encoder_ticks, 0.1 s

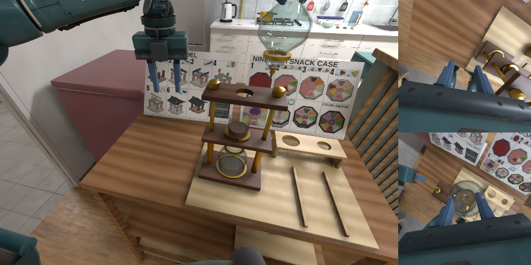R joints 132 14 -99 54 -57 90 1, 547 -52 478, 31 28 -91, 68 -73 0, 45. L joints 115 36 -97 82 -71 101 -120, 503 196 292, 0 0 -100, 23 -97 0, 42. Torso joints 384. Base. Camera 112 20 492, 75 18 -64, 23 -97 0
3552,2210,918,2666,1399,3070,2060,45,3358,2462,946,2986,1240,3193,681,42,384,0,0,2048

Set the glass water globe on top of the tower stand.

3574,2201,932,2735,1408,3052,2137,35,3358,2461,946,2987,1240,3193,682,42,384,0,0,2048
